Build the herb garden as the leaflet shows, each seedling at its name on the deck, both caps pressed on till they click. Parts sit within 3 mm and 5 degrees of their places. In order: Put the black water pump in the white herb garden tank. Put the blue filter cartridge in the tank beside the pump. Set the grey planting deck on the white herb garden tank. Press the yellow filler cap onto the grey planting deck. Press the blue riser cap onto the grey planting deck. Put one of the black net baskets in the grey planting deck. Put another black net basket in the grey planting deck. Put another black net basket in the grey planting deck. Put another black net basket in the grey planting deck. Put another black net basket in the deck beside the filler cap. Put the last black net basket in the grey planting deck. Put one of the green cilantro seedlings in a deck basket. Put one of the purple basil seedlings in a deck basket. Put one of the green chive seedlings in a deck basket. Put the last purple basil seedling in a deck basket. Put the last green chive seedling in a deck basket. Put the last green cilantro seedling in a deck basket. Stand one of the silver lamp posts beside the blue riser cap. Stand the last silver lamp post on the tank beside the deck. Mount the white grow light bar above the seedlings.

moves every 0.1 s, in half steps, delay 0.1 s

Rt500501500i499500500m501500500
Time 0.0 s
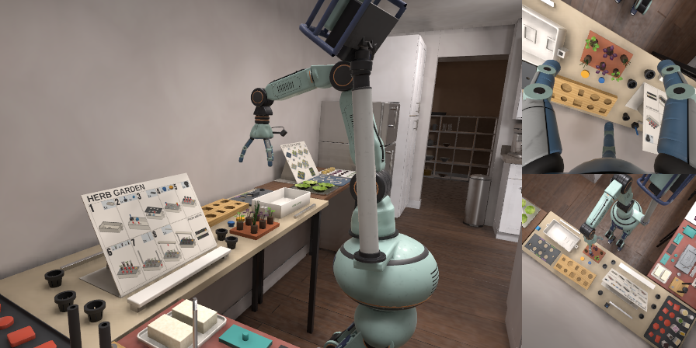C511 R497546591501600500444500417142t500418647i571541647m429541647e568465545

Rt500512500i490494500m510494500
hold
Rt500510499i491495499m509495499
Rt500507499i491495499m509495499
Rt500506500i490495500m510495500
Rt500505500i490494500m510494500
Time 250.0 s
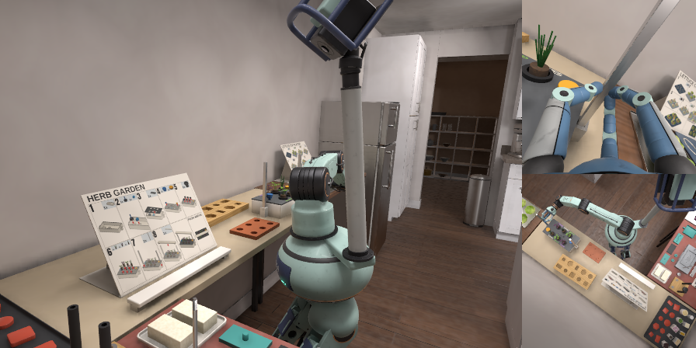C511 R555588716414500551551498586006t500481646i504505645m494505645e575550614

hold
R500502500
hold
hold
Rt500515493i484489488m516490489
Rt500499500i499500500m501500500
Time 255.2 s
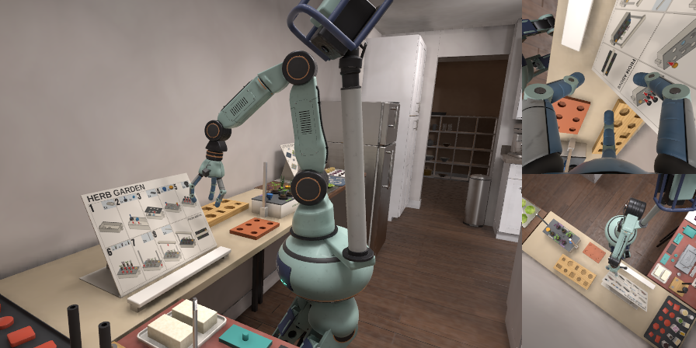C511 R449577541487599499420490559080t500452647i541524646m459524647e525462524

R461540381499494490500
R467544377499494492500
R475550376499494492500
R485552381499494492500
R495556387498494494500
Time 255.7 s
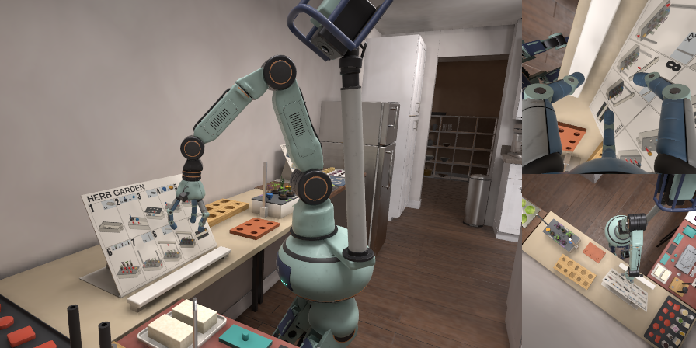C511 R440589508496600500415497553080t500452647i541524646m459524647e507467521

R500562398498496494500
R502560426498498496500
R503552456498498498500
R504532480
hold
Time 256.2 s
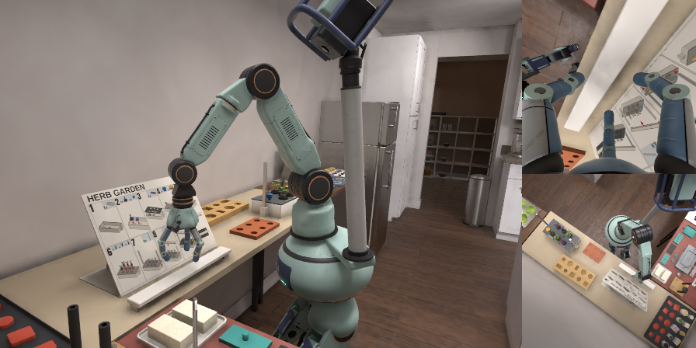C511 R441604488500600501414500550080t500452647i541524646m459524647e493474510

hold
hold
hold
hold
R502522504
R503544508
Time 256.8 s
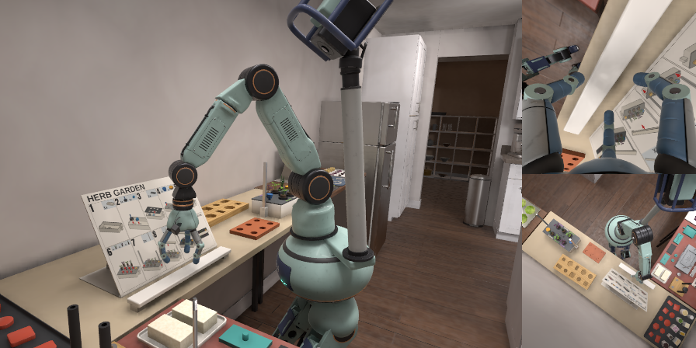C511 R441604487500600500414500550080t500452647i541524646m459524647e492475510

R502552506
R500546502
R502530502
hold
R500500500
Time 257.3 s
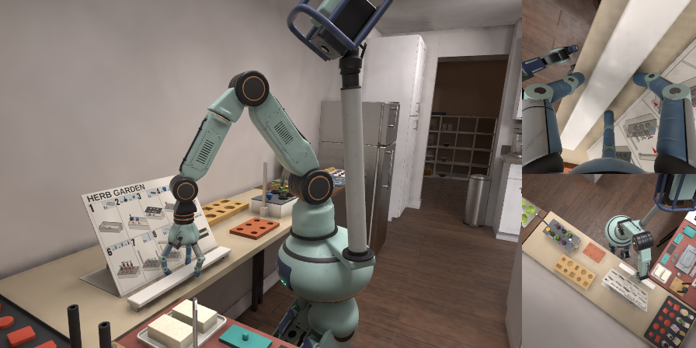C511 R441615489500600500414500550080t500452647i541524646m459524647e485480507

hold
hold
hold
Rt500512501
Rt500506503
Rt500506503
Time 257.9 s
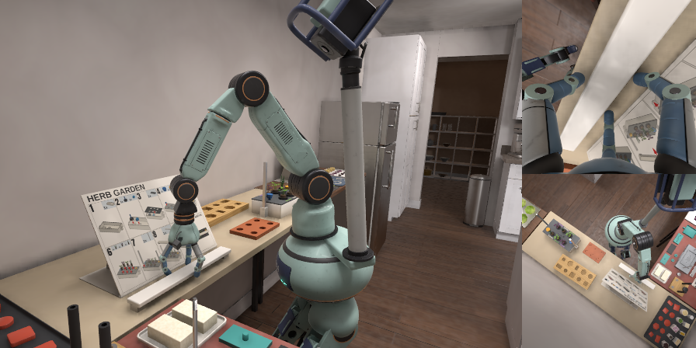C511 R441615489500600500414500550078t500455647i541524646m459524647e485480507

Rt500506503
Rt500507502
Rt500507502
Rt500508502
Rt500510501
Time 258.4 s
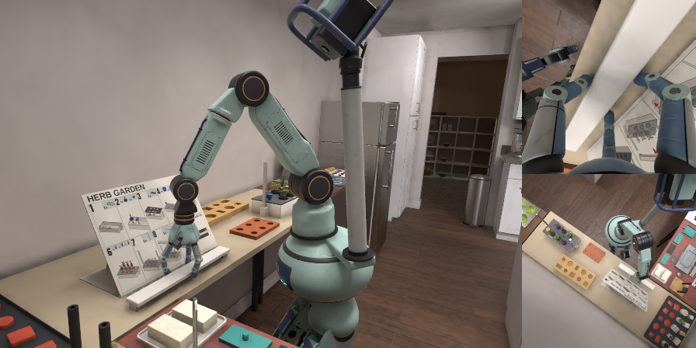C511 R441615489500600500414500550073t500463652i541524646m459524647e485480507

Rt500510499
Rt500509499i500498500m500498500
Ri500496500m500496500
Rt500507499
R500498500
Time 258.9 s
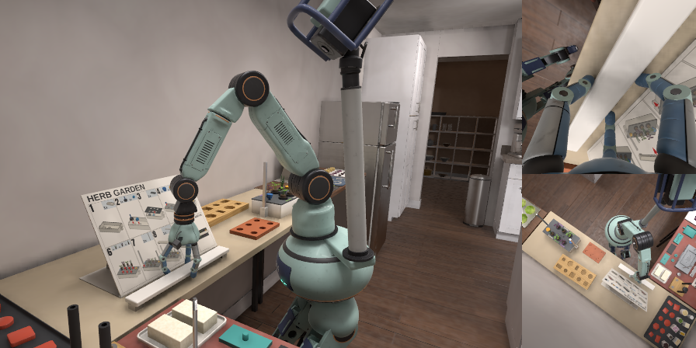C511 R441615489500600500414500550072t500466653i541526646m459526647e486480507

R500482500
R500460502
R503430516
R507406537
R513398559
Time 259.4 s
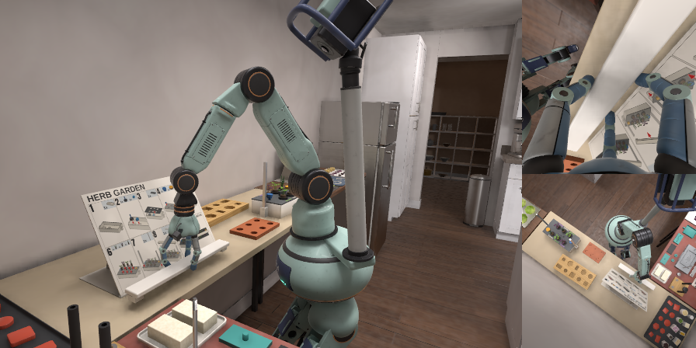C511 R441607490500600500414500550072t500466654i541526646m459526647e491476510

R518404576
R519410586
R521414592502502498500
R523418596
R527424598
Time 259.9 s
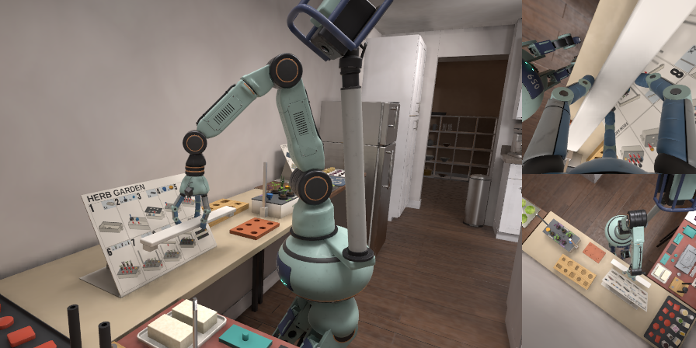C511 R446581510499600499414500551072t500466654i541526646m459526647e514465522

R526430600
R528430606
R532434609
R532438609
R536442611502502498500
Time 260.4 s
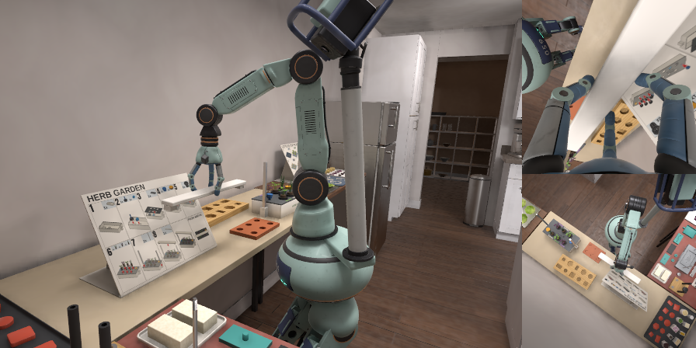C511 R454562538499600499414500551072t500466654i541526646m459526647e531461523

R538446611
R538450609
R540452611
R544456612
R547460614504502498500
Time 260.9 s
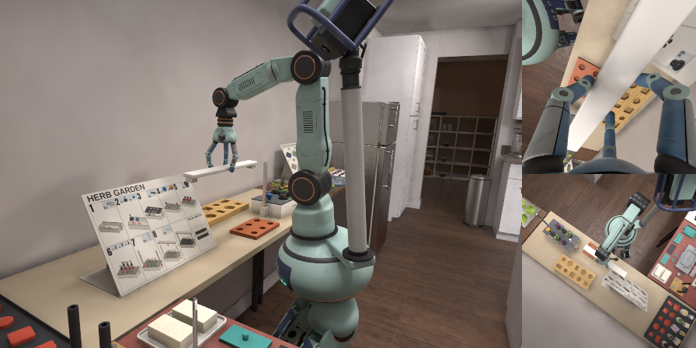C511 R464547567500600499414500552072t500466654i541526646m459526647e532462519

R547464614
R549468614
R553472614
R555474615
R557478613
